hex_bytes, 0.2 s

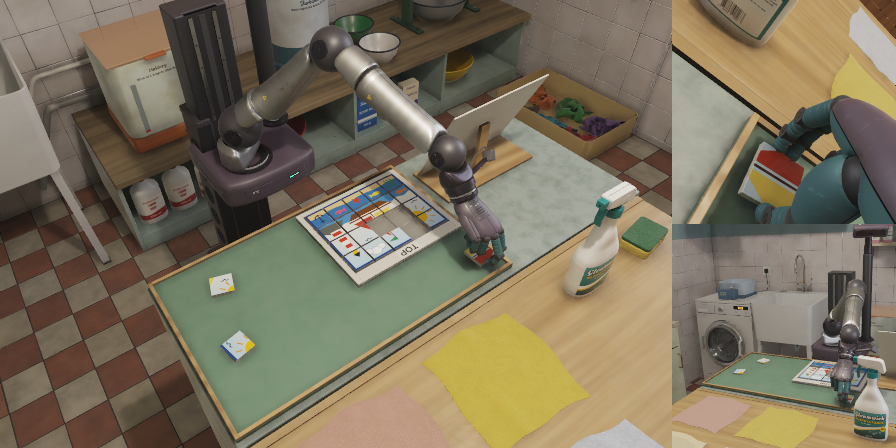R 273 913 820, 1 100 -2, 59 -2 -80, 45, tips 15 15 124, 23 75 125, 6 75 126, -10 40 61, -21 39 55. Base. Camera 950, -4 70 71, 100 5 0

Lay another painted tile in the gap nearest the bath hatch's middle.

77B6DA7457EB7F69D6AF18008008008008008008008008008018017EB7FA8007ED800800800
